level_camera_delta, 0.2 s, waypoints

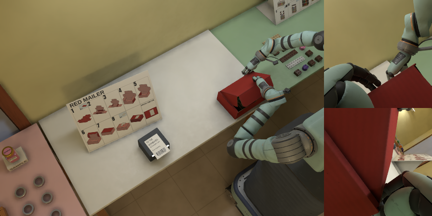R 446 1570 1092, -25 97 -1, -79 -21 -58, 0, tips 12 37 104, 17 45 105, 3 42 105. L 479 1463 945, 12 90 42, 55 29 -78, 58, tips 13 -4 104, 17 -75 105, 4 -74 105. Base. Camera 2404, -1 87 49, 100 1 0

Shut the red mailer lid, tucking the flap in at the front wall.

R500501500500500500500t500503500i500498500m500499500 L496512506503500502499t499500500i500500500m500499500 B500500500
